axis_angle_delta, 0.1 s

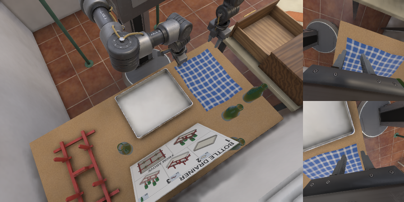R 424 -37 915, -10 14 -98, -98 14 12, 44. L 449 203 912, 0 0 -100, 100 1 0, 44. Base. Camera 786 -405 1678, -31 15 -94, 57 82 -5

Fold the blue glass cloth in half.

right position: 0.1 2.2 -1.2; rotation: -0.72 -0.59 0.36 9.8
left position: -0.6 -0.3 -0.9; rotation: 0.00 0.00 -1.00 5.0
base: 0.0 0.0 0.0
